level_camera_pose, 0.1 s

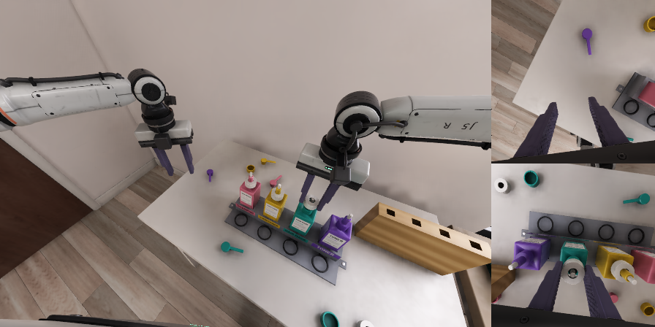R 182 392 247, 0 100 -1, -86 0 51, 37. L -209 389 361, 0 100 0, 99 0 14, 54. Base. Camera 587, 0 71 71, 100 0 0
R545598312500600499414500551037 L448597340500600500599500514054 B500500500

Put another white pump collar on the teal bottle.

R546602312500600500414500552032
